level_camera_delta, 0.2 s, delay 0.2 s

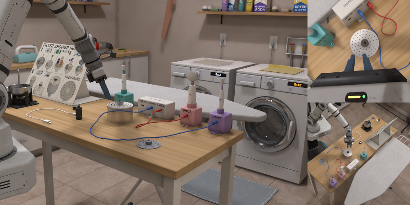R -186 331 1412, 36 93 10, 27 0 -96, 24. Base. Camera 434, 0 25 97, 100 -2 0

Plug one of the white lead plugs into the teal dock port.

R425510523500552501503 B500500500
